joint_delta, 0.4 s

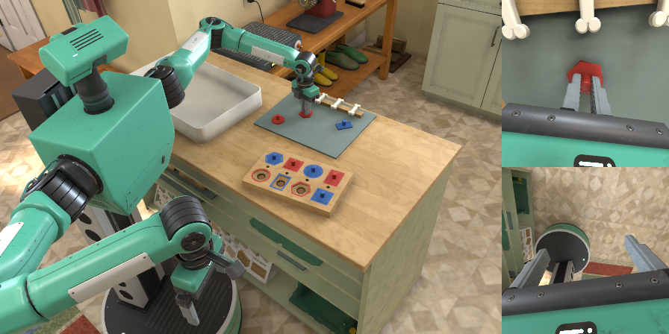R joints 125 59 -107 107 -70 98 -134, 523 -334 1133, 0 0 -100, 0 -100 0, 110. L joints 102 98 -116 99 -94 77 -120, 401 658 850, 0 0 -100, 85 -52 0, 14. Torso joints 602. Base. Camera 850 -691 1882, -35 65 -68, 92 39 -10

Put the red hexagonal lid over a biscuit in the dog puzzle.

L505504518506501524494495 B500500500
